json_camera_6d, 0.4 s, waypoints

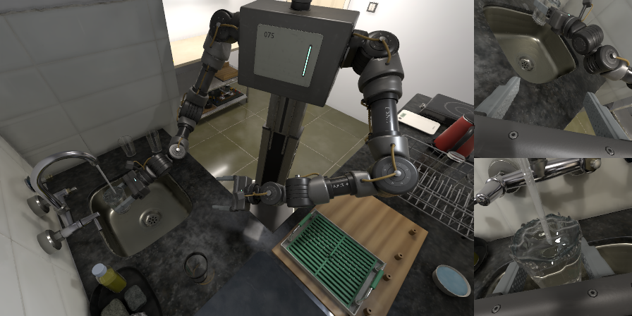R -454 164 792, -72 65 -25, -67 -54 51, 64. L -67 125 762, -87 6 49, 10 -95 29, 90. Base. Camera 1637, 3 -70 -72
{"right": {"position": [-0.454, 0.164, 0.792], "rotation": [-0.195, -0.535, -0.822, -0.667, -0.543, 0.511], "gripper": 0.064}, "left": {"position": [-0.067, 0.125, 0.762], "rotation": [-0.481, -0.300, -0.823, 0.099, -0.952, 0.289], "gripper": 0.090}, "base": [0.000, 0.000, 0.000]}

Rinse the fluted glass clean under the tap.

{"right": {"position": [-0.418, 0.149, 0.806], "rotation": [-0.455, -0.675, -0.581, -0.602, -0.247, 0.759], "gripper": 0.055}, "left": {"position": [-0.066, 0.124, 0.762], "rotation": [-0.481, -0.301, -0.823, 0.099, -0.952, 0.290], "gripper": 0.090}, "base": [0.000, 0.000, 0.000]}
